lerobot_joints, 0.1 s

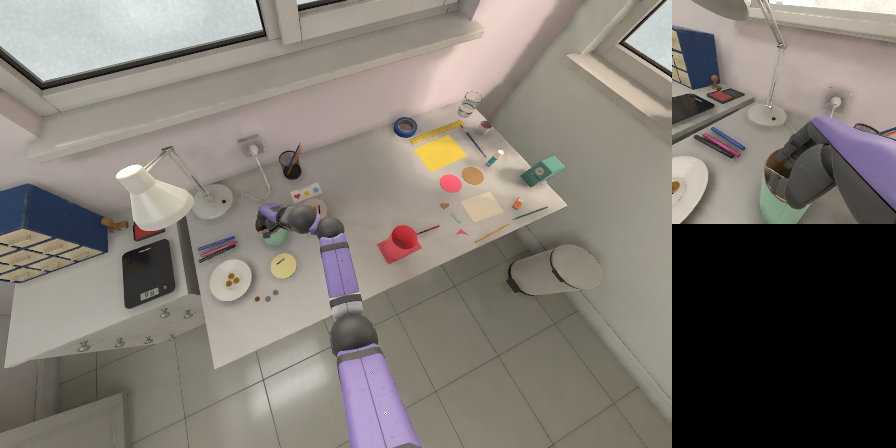R joints 12 29 66 -55 -45 44, 618 86 140, -2 47 -88, 99 15 5, 18, tips 15 31 122, 21 64 123, 4 64 123, -12 65 120, -28 66 108. Torso joints 324. Base. Camera 254 -23 843, 36 -16 -92, -40 -92 0
{"j1.pos": 11.7, "j2.pos": 29.1, "j3.pos": 65.6, "j4.pos": -54.5, "j5.pos": -45.1, "j6.pos": 44.4, "grip.pos": 19, "thumb_x.pos": 15.1, "thumb_y.pos": 31.1, "thumb_z.pos": 121.9, "index_x.pos": 21.2, "index_y.pos": 63.8, "index_z.pos": 122.6, "middle_x.pos": 4.0, "middle_y.pos": 63.7, "middle_z.pos": 122.7, "ring_x.pos": -12.4, "ring_y.pos": 64.7, "ring_z.pos": 119.7, "little_x.pos": -27.9, "little_y.pos": 66.2, "little_z.pos": 107.6, "t1.pos": 324.0, "forward.pos": 0.0, "left.pos": 0.0, "turn_left.pos": 0.0}

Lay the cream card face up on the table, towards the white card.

{"j1.pos": 11.1, "j2.pos": 30.2, "j3.pos": 62.0, "j4.pos": -51.7, "j5.pos": -43.5, "j6.pos": 41.4, "grip.pos": 18, "thumb_x.pos": 15.4, "thumb_y.pos": 31.1, "thumb_z.pos": 122.5, "index_x.pos": 21.2, "index_y.pos": 63.8, "index_z.pos": 122.6, "middle_x.pos": 4.1, "middle_y.pos": 63.8, "middle_z.pos": 122.7, "ring_x.pos": -12.5, "ring_y.pos": 64.6, "ring_z.pos": 119.9, "little_x.pos": -27.7, "little_y.pos": 66.9, "little_z.pos": 108.0, "t1.pos": 324.0, "forward.pos": 0.0, "left.pos": 0.0, "turn_left.pos": 0.0}
